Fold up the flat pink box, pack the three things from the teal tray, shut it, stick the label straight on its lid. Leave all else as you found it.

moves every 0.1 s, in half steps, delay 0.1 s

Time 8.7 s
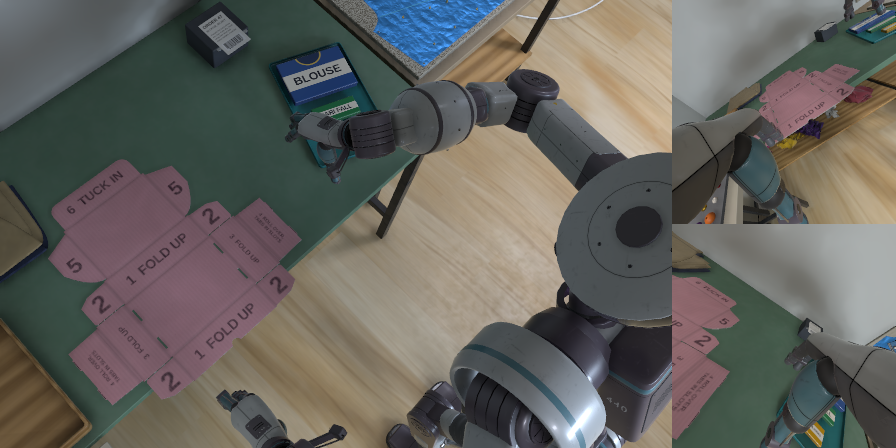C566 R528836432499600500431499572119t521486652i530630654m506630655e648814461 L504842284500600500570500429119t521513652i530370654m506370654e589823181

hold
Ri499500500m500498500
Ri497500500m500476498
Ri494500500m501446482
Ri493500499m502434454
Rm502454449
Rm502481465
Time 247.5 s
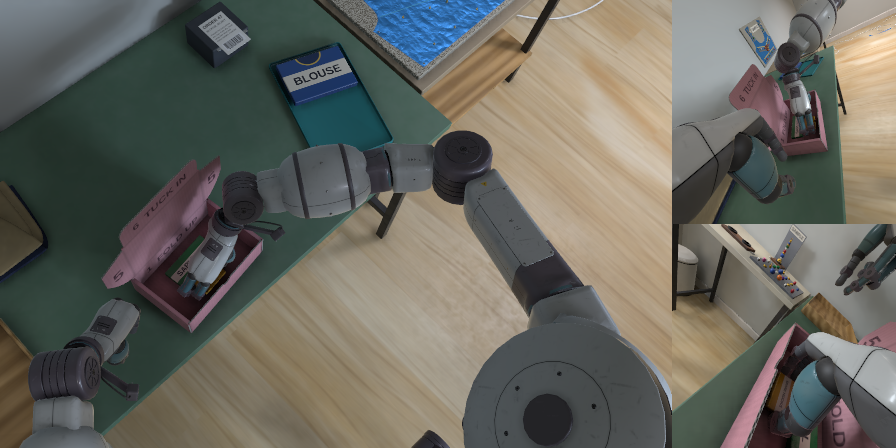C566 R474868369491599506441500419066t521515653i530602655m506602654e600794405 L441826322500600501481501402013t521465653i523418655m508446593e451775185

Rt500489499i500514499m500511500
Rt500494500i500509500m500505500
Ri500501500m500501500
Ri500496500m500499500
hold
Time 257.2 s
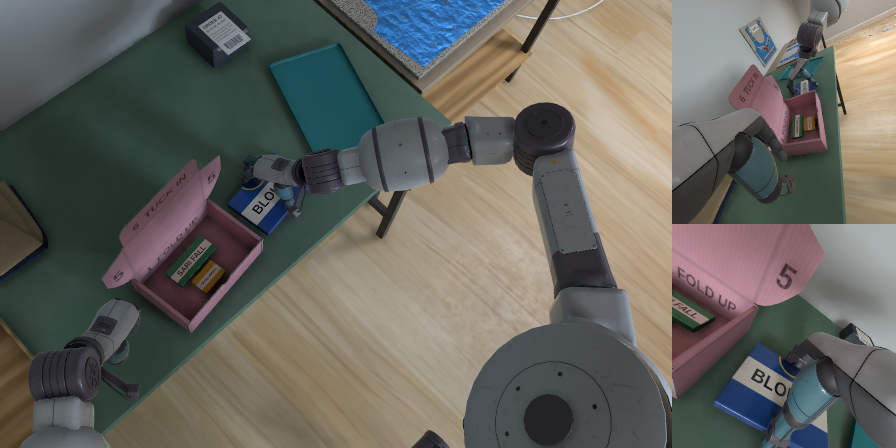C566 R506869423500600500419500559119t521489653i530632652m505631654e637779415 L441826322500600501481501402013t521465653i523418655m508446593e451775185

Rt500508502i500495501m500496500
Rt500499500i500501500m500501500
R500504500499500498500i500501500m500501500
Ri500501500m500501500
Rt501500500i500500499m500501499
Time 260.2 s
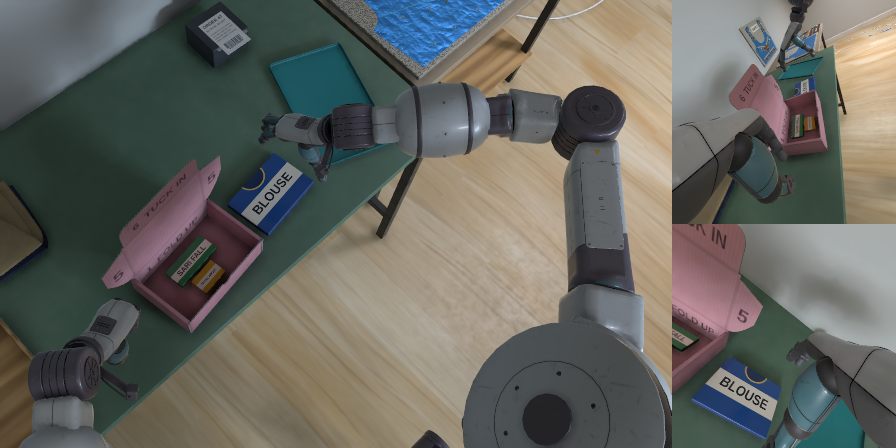C566 R517836430500600500419500559119t521478647i530638649m506638650e653764415 L441826322500600501481501402014t522465653i523417655m508446593e451775185

Lt561449473i503426481m497436561
Lt543433454i513425468m498382535
Lt503431446i513455473m500386495
Lt489456464i510480484
Lt490481484i504491491m501480485
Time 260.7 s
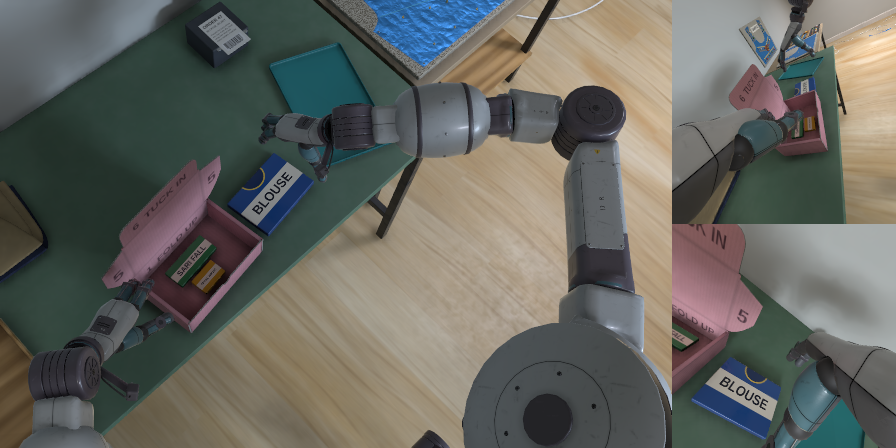C566 R517836430500600500419500559119t521478647i530638649m506638650e653764415 L441826322500600501481501402036t586384599i535329626m506326640e451775185

Lt491495498m500490490
Lt496498500
Rt520513505i501507496m500503500 Lt497498500
Rt559548500i503520488m500512498 Lt497498499m500499499
Rt575587479i505527483m500533490 Lt500500499
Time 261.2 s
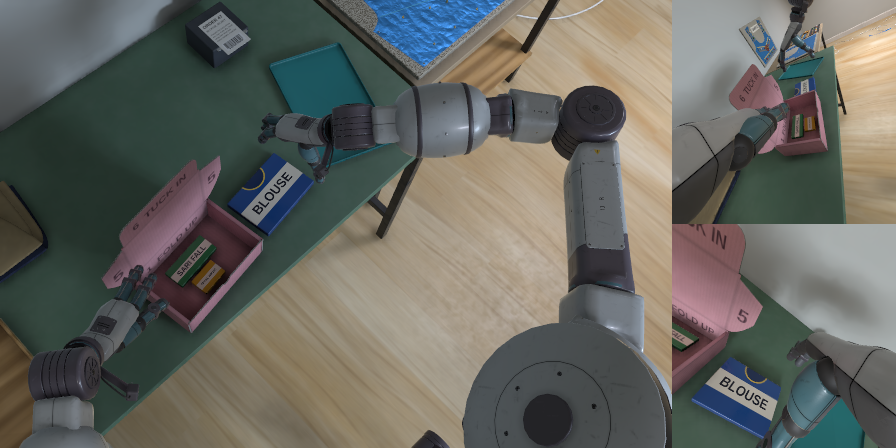C566 R517836430500600500419500559119t535485650i530642647m506641650e653764415 L441826322500600501481501402036t575373592i537322619m506310626e451775185

Rt548611453i506526480m501539484 Lt498499500
Rt496602446i504516486m501531482
Rt474562465m500515488
Ri501507493m500509491 Lt499500500
Rt487508497m500505495 Lt501500500
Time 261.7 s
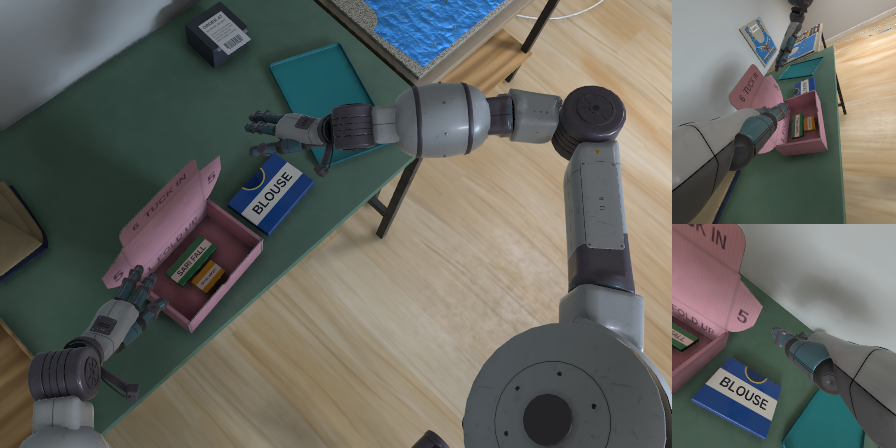C566 R517836430500600500419500559037t583621595i537673624m506686630e653764415 L441826322500600501481501402035t573372592i537322619m506310626e451775185

R500498500498502501500t492504499 L506500504499496498500t499500500
R498492501489512501500 L541496521496476486500
R496486502479526498500 L576492540494456477500
R496484502475532498500t499501500 L591492548491446471500e490496535
R496484502473532499500t500501499 L592492550490444469500e489494538
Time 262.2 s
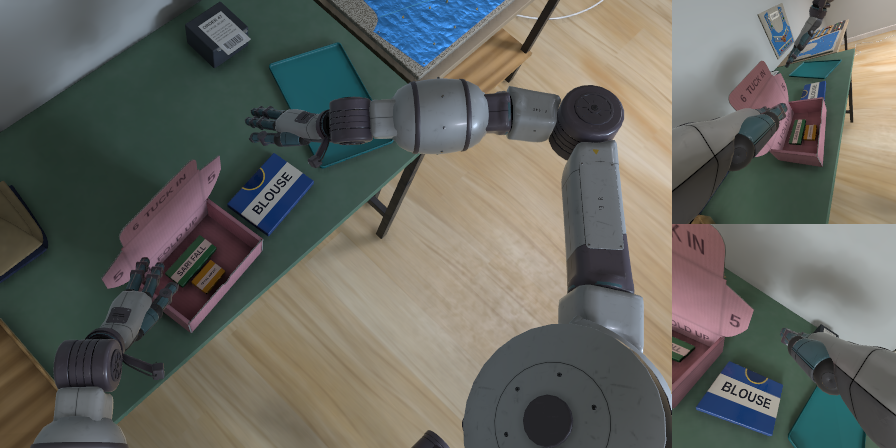C566 R517834430500599489428507569036t572627593i537678620m506690626e652763416 L453825327513599498504498400035t572372592i537322619m506310626e450775188

R496482502473532499500 L588490552492444468500e489498547
R494482501473532499500 L582492554493444470500e489504553
R496484500475532498500 L573494559493444470500e489508562
R496484502475532498500 L566492566492444468500e490508573
R498484501473532499500 L560494572492444468500e492508583
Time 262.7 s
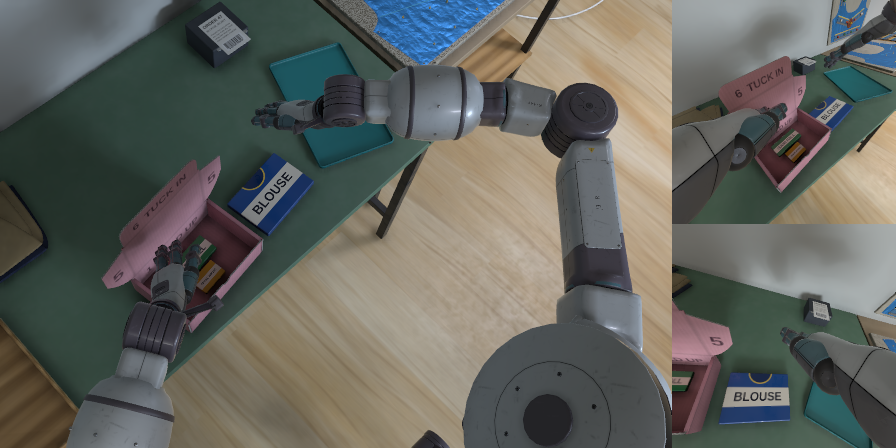C566 R515829429493594466451527583035t572628592i537678620m506690626e648762416 L476823343541591505551481416035t572372592i537322619m506310626e447775201

R496482502473532499500 L554492574491444471500
R498486501475532498500 L550494576491444471500
R497486499475530498500 L549494578493444470500
R497484499473532499500e496494500 L546496580492446468500e505510592
R499484498473532499500 L540494583492446468500
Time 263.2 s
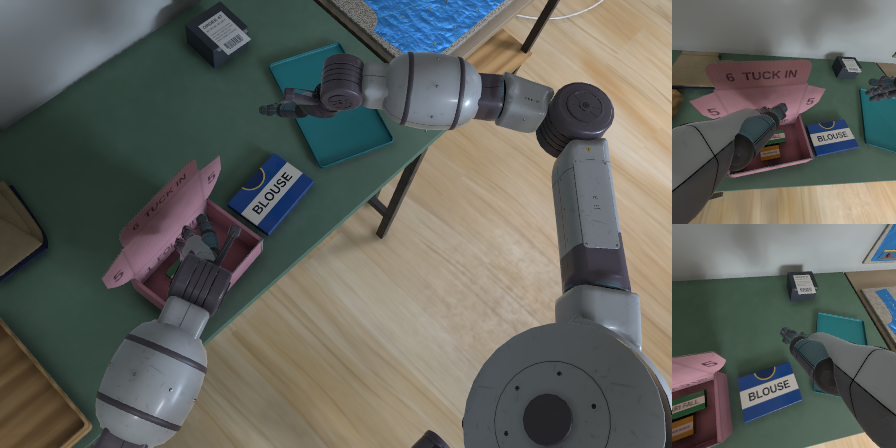C566 R514824428480582447478549584035t572628592i537678620m506690626e646763416 L491821364559577524577456454035t572372592i537322619m506310626e446778225

R500484500475532498500 L534492588491444471500
R499486498475532498500 L531494591491444471500
R497486499473530499500 L527494597491444471500e525508601
R499486498473530499500 L524494599491444471500e529504601
R499484498473532499500 L524492599493444470500e535506600
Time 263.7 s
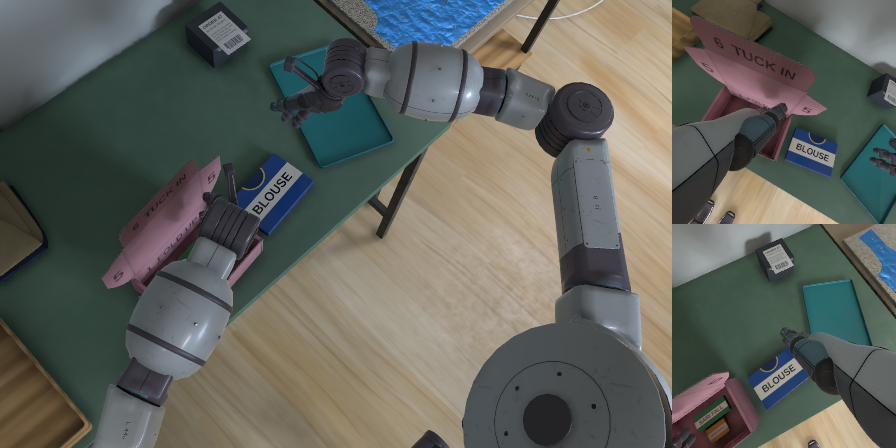C566 R513820427463568436502569572035t572628592i537678620m506690626e646762416 L500818391560563550572431500035t572372592i537322619m506310626e451781252

R501486497473532499500 L524494599493444470500e541508598
R498484496475532498500 L524492599491444471500
R498488496478530499500 L523492593492448473500
R499492498485518500500 L515496557495466485500
L504498518
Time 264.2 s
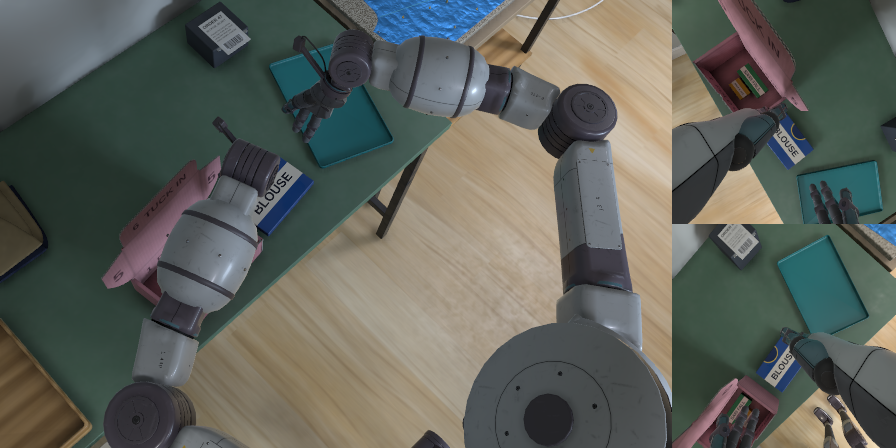C566 R512815427445553436521583551035t572628592i537678620m506690626e647763416 L506816417545553572542416536035t572372592i537322619m506310626e462783279

R498498496
hold
hold
hold
hold
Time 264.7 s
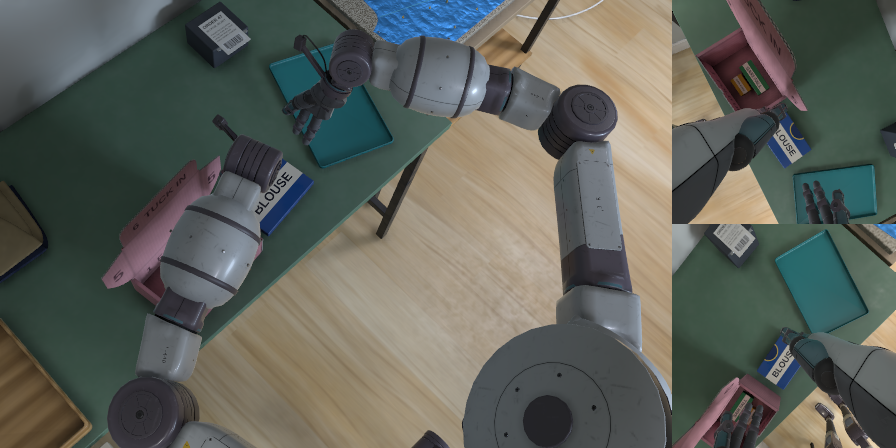C566 R512815426444552436521584550035t572628592i537678620m506690626e648764416 L505816418544553573541416537035t572372592i537322619m506310626e464783281

R503500501
hold
hold
hold
hold
R495540503 L498540505
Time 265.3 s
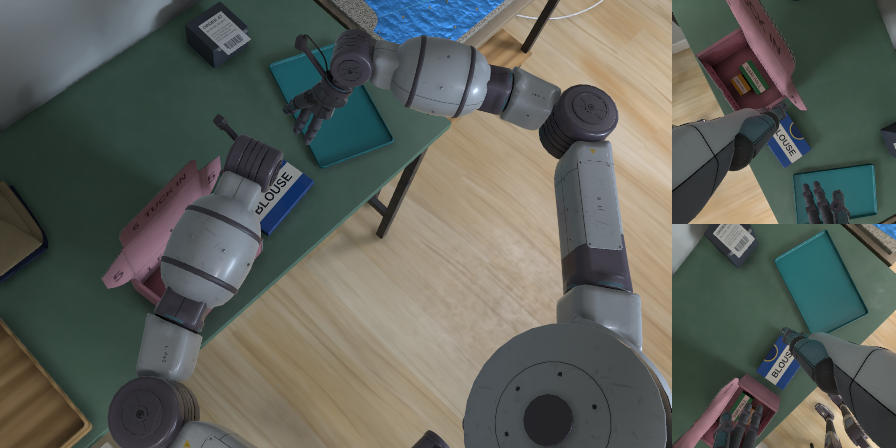C566 R512815426444552436521584550035t572628592i537678620m506690626e648764416 L505816418544553573541416537035t572372592i537322619m506310626e464783281

R490580502e487526500 L496580511e506536499
R486600502e483532501 L493600514e508544498
R486590504e484532499 L492590512e510542498
R494576501 L496574506e510536498
R499556498 L501556502e507528497
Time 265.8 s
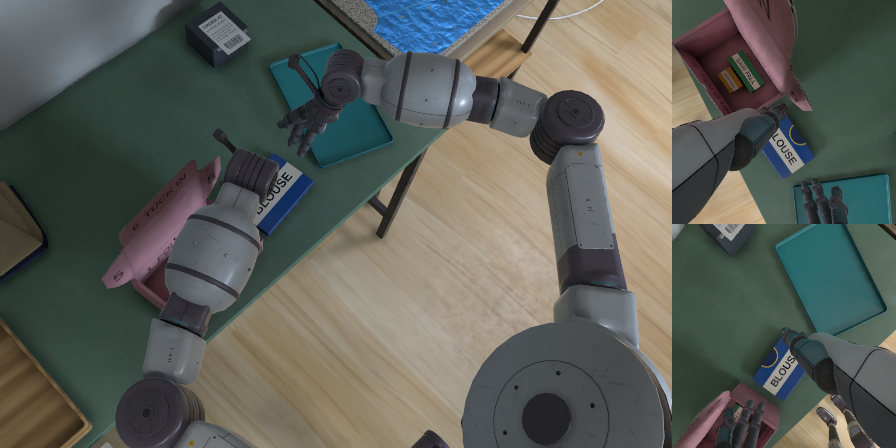C566 R509834427445552435521584550035t572628592i537678620m506690626e645770416 L504835420544553572541416537035t572372592i537322619m506310626e466792281

R501548497 L502548499e507524497
R499542498 L502544499e507522497
R496528495 L503528505e505512502
R494512492 L507512510e506504508
R492502488 L508500512
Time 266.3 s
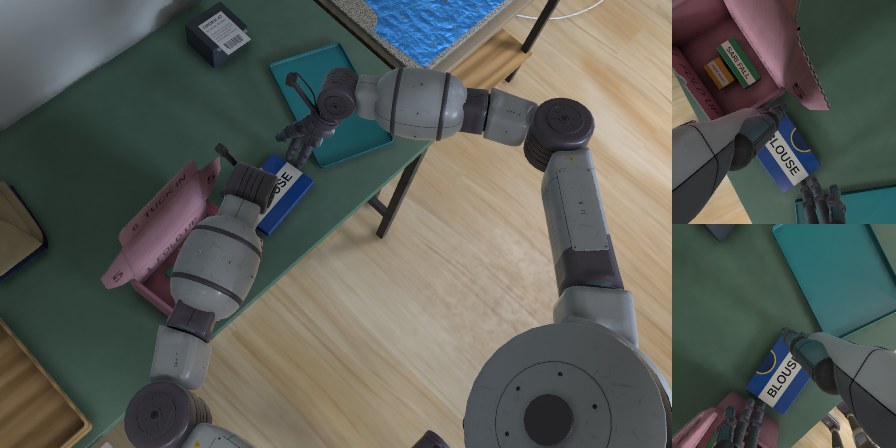C566 R509846426444552436521584550035t572628592i537678620m506690626e643775416 L505847421544553573541416536035t572372592i537322619m506310626e468798281

R492498488 L508498512
R491484491502500499500 L507482510498498501500
R491466491505502496500m500497503 L507466510495498504500
R493454490506502495500 L506454508494500505500
R494450487508500494500m500495505 L510450508492498506500m501504504
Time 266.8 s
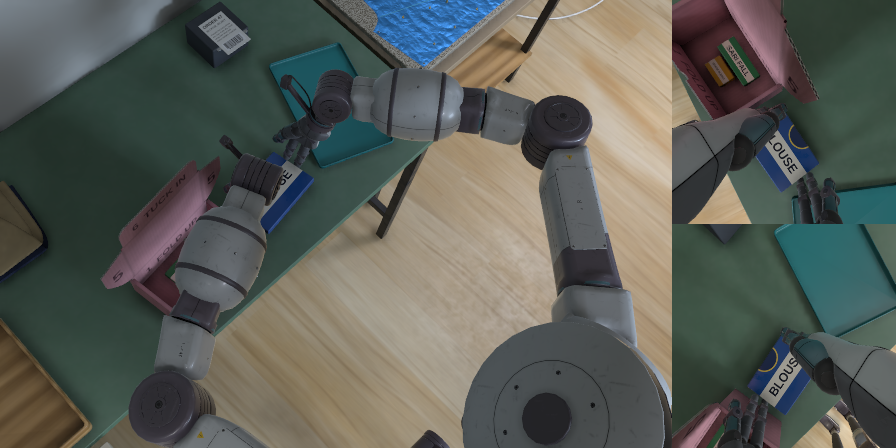C566 R507843424445556438524582552037t572628592i537678620m506692622e642773416 L506844424542556572542418539037t572372592i537322619m506308622e469795285

R494434483512502492500e490456502 L516434510486498509500m501504505e513442542
R495424476515502489500m500496505 L521422512485498511500m500505506e519428551
R498446481510500493500 L517444508491498509500
R498480490504500498500 Lm500506507
Rm500494507 L502500504m500507507
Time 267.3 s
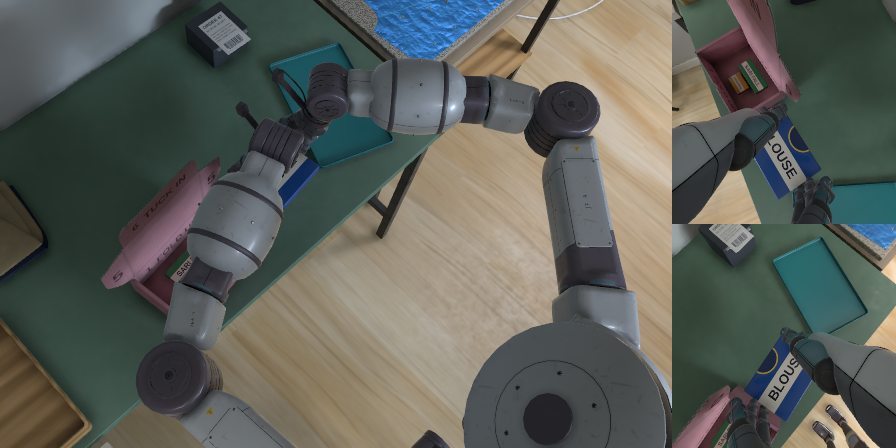C566 R507828421449566446531573561037t572628592i537678620m506692622e640762416 L509829425536566566548427548036t572372592i537322619m507308623e473782295

Rm501494508 Lm500507507
Rm501493508
R498496496m501492509 Lm500507507
L505496502502500499500m500507508
Rm500492508
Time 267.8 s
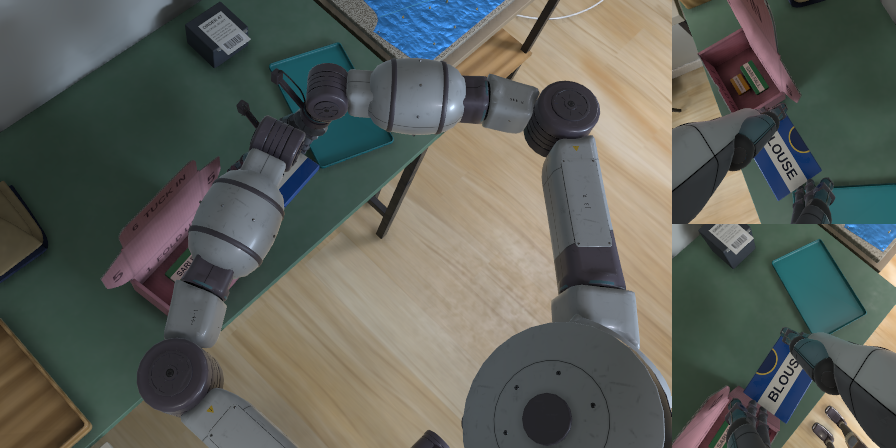C566 R507828421449567446531573561036t572628592i537678620m506691624e640762416 L509829425535567565548427549036t572372592i537322619m507309624e473782295

Rm500492508
Rm500493508 L501500502m500507509
R477498473m500493508 L484498481m500508509
R452496443 L462496451
R435494422m500492509 L442494432m499507508e449504427
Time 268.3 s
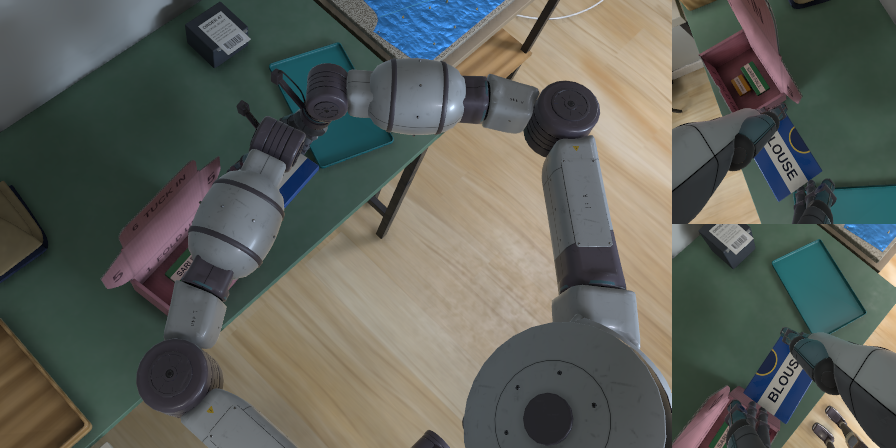C566 R505828420449567446531573561036t572628592i537678620m506691624e638763416 L508829424535568565548428549036t572372592i537322619m507309625e472782294

R431494417 L437494426m499508509e448502421
R432494419m501491510 L440494427e452504421
R435494422 L443496429m500508509e459506420
R438494423 L444496431e462504418
R435494422 L443496429e465502419
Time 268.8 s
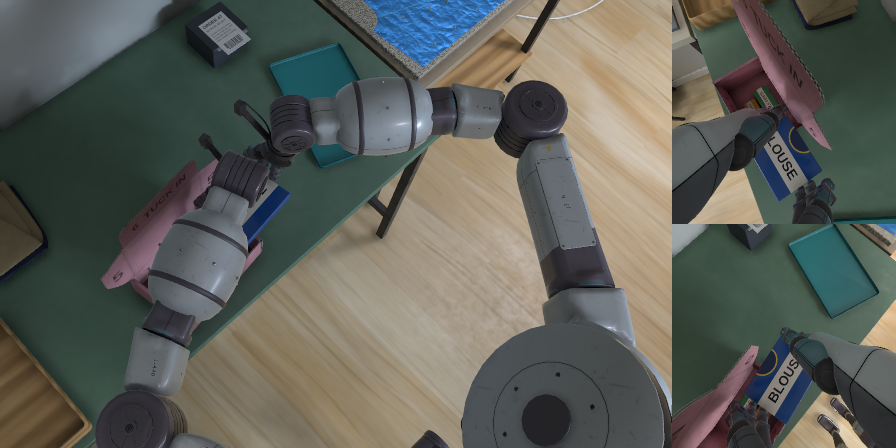C566 R489827400449567446532573561036t572628592i537678620m506690625e622762415 L491828404535568565548428549036t572372592i537322619m506309625e459782273

R434496418 L440498428m500508508e467504418
R432496419 L440496428e471502419
R435500422m500491509 L444500431m500509509e476502419
R439506425 L446506435e481506421
R453528442496500502500 L462528451e489516439
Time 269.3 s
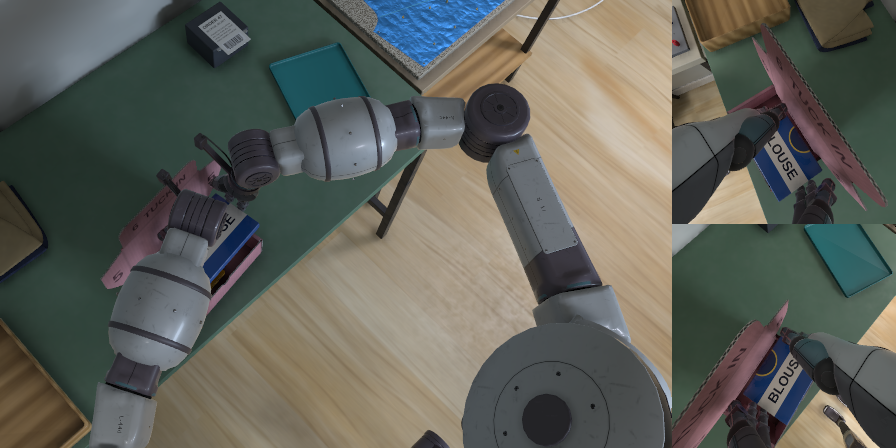C566 R472827380449567446532573561035t572628592i537678620m506690626e604761411 L474827384535568565548428549036t572372592i537322619m506309624e451782251

R471550467 L482550475m500509510e497524464
R489564485 L497564495m500510510
R497564495 L503564505
R498552496e499526498 L503552507
R497542493e499520498 L505544502m500509510
